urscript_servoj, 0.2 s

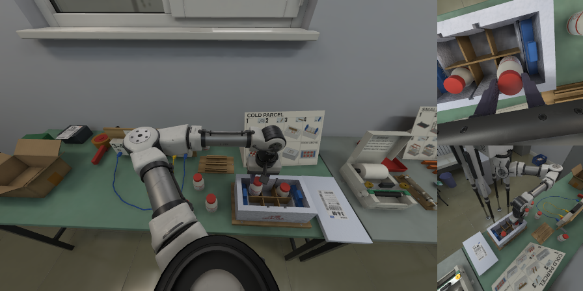R joints -38 95 88 129 -95 -89 -87, 573 -170 150, 0 0 -100, 7 100 0, 38. Torso joints 666. Base. Camera 252 -2 661, 72 -2 -70, -3 -100 0
servoj([-0.6571, 1.6518, 1.5306, 2.2506, -1.6570, -1.5494, -1.5266])
rq_move(166)
set_torso([0.666])
set_base([0.000, 0.000, 0.0000])

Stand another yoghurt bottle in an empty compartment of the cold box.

servoj([-0.6550, 1.6121, 1.5977, 2.2545, -1.5832, -1.5213, -1.5315])
rq_move(178)
set_base([0.000, 0.000, -0.0001])
